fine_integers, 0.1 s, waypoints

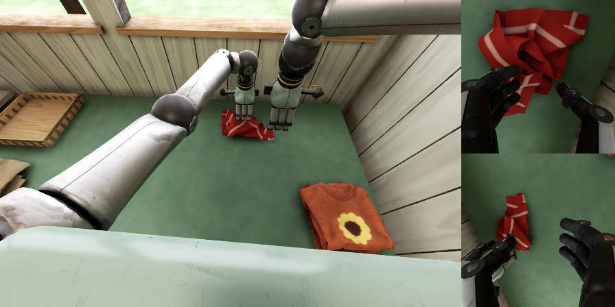R 549 -111 231, 14 0 -99, -99 0 -14, 60, tips 0 -40 145, 23 38 146, 0 38 146, -23 38 147. L 708 -6 87, 9 -1 -100, 100 3 9, 50, tips 0 35 145, 23 -33 147, 0 -33 147, -23 -33 147. Base. Head 5 57. Camera 126 4 653, 53 4 -84, 8 -100 0
54878,-11060,23071,-21540,21476,-1552,6027,0,-4011,14481,2303,3818,14629,0,3787,14629,-2303,3825,14673,70840,-607,8731,21303,22026,822,5046,0,3490,14514,2303,-3306,14682,0,-3326,14655,-2303,-3302,14666,0,0,0,790,9999

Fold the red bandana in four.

54923,-10967,23097,-21611,21421,-1551,6038,0,-4041,14464,2303,3895,14616,0,3849,14624,-2303,3795,14627,70919,-1604,5331,21695,22419,124,5133,0,3569,14481,2303,-3304,14614,0,-3362,14729,-2303,-3322,14702,8,-2,2,780,9977
